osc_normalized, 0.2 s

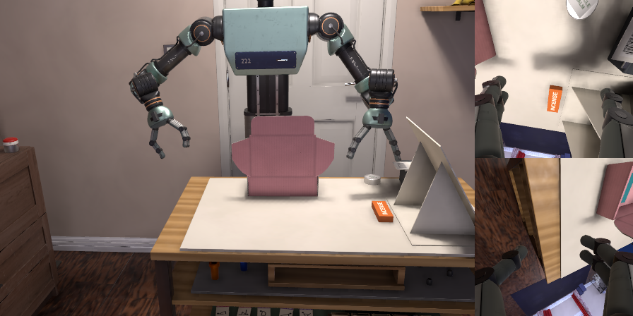R 441 -300 161, 26 41 -88, 0 91 42, 74, tips 0 -46 146, 12 45 147, -12 45 147. L 474 349 146, 21 -7 -98, -6 99 -9, 126, tips 0 76 146, 12 -74 147, -12 -74 147. Base. Camera 1827 60 592, -94 -10 -32, -9 100 -3

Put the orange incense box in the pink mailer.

[0.001, 0.002, 0.000, 0.000, 0.000, 0.000, -0.17, 0.000, 0.000, 0.000, 0.000, 0.000, 0.000, 0.000, 0.000, 0.000, 0.137, 0.035, -0.060, 0.006, 0.023, 0.318, -0.99, 0.000, 0.000, 0.000, 0.000, 0.000, 0.000, 0.000, 0.000, 0.000, 0.000, 0.000, 0.000]
